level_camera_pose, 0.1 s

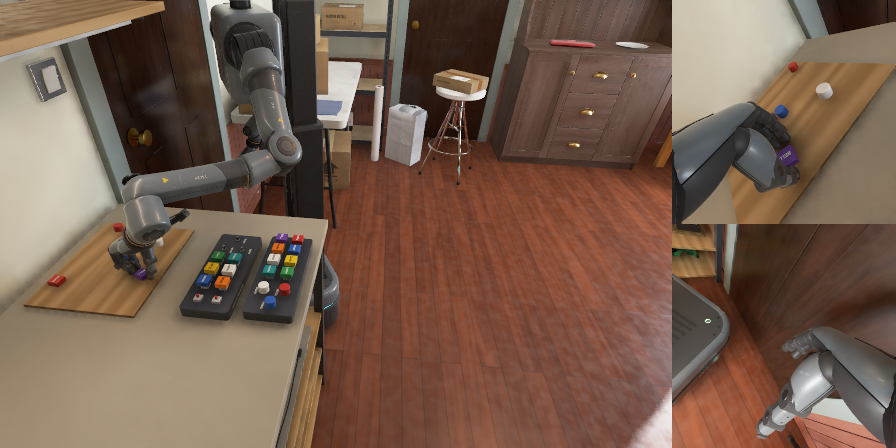R -395 900 1676, 23 97 8, -90 25 -35, 96, tips 17 -13 122, 29 106 123, 6 107 125, -18 107 121. L -461 643 709, -3 100 0, 89 2 -45, 37, tips 17 -20 123, 26 -74 124, 6 -73 124, -13 -40 66. Base. Camera 1468, 0 58 82, 100 -1 0
R401725669523597508410525465096t500500500i500500500m500500500r500500500 L385661427497600500589502455037t500500500i500500500m500500500r500500500 B500500500

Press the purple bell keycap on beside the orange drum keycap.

L385661427497600500589502455027t500492500i500507500m500507500
